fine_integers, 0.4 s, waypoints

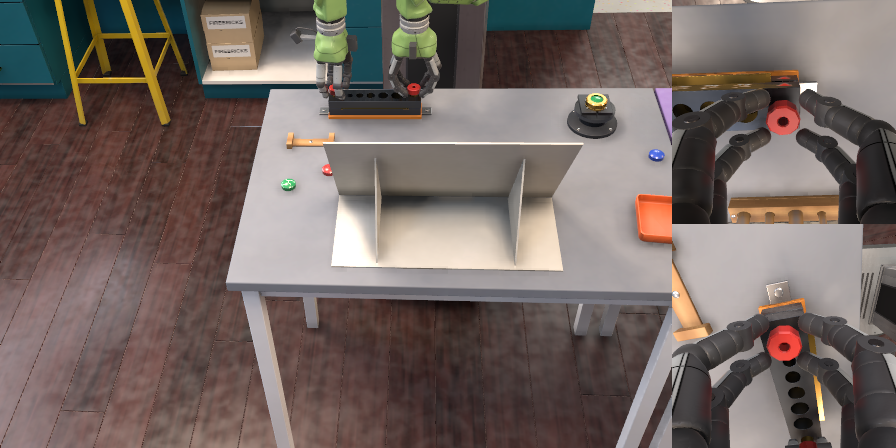R 391 -149 928, 0 0 -100, -100 2 0, 22, tips 18 -19 147, 18 19 147, -18 19 146, -18 -19 147. L 365 21 930, 0 1 -100, -9 100 1, 22, tips 19 19 147, 18 -19 146, -18 -19 146, -18 19 146. Base. Camera 1777 244 1961, -67 -20 -71, -23 97 -6
39057,-14911,92755,22003,-22379,-15,2240,1838,-1901,14653,1842,1939,14665,-1842,1909,14650,-1842,-1944,14686,36485,2134,93028,1436,-31344,-84,2221,1856,1915,14664,1842,-1907,14643,-1842,-1881,14647,-1842,1890,14644,0,0,0

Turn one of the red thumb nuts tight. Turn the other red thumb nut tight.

39013,-14880,92650,29434,-10910,1,2243,1824,-1887,14734,1842,1915,14657,-1842,1878,14641,-1842,-1971,14698,36513,2104,93018,14598,-27798,-47,2205,1883,1906,14671,1842,-1967,14661,-1842,-1871,14652,-1842,1862,14635,-4,-12,-1
